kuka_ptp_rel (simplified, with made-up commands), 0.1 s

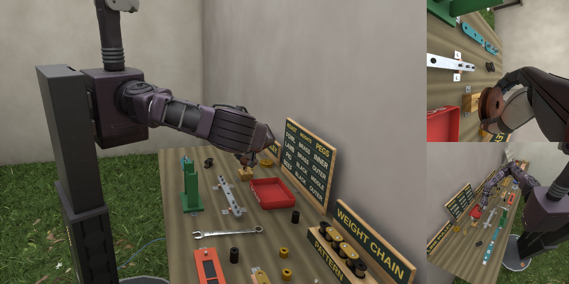R joints 99 82 -122 117 -47 32 62, 417 -218 140, 57 20 -79, -27 96 6, 49, tips 13 9 105, 20 69 105, 6 72 105, -9 36 47, -18 35 43. Torso joints 726. Base. Camera -237 -929 593, 54 76 -37, 82 -58 0

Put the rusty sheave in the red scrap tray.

PTP_REL {A1 -3.00, A2 -2.02, A3 0.96, A4 -5.03, A5 4.46, A6 0.18, A7 -3.94}
GRIP(34.5)
